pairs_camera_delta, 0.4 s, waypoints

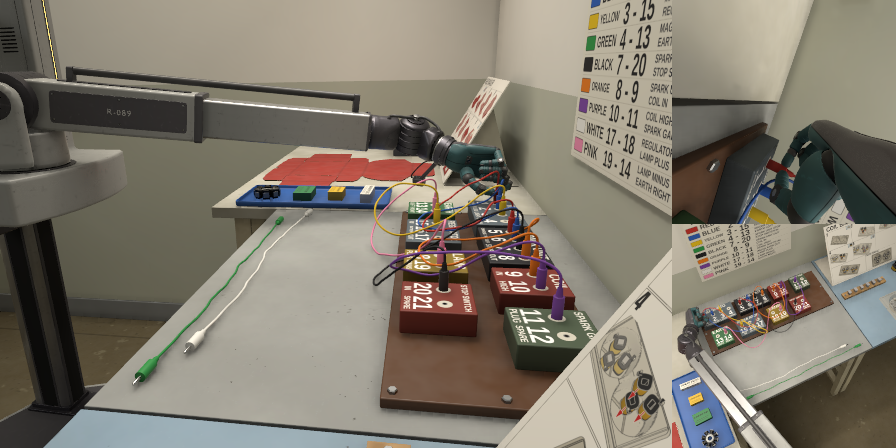R 321 -60 995, 25 65 -71, 96 -8 27, 0, tips 18 37 105, 20 56 103, 7 32 71, -8 29 65, -17 31 58. Base. Camera 314, -2 -95 -30

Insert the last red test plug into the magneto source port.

position x=+0 y=+0 z=+0 rotation rx=+0.1 ry=+0.0 rz=+0.0 grip=+8 thumb thumb_x=-1 thumb_y=-8 thumb_z=+0 index index_x=-2 index_y=+11 index_z=+2 middle middle_x=-1 middle_y=+4 middle_z=+15 ring ring_x=-1 ring_y=+2 ring_z=+10 little little_x=+0 little_y=+1 little_z=+12 | base forward=+0 left=+0 turn_left=+0.0
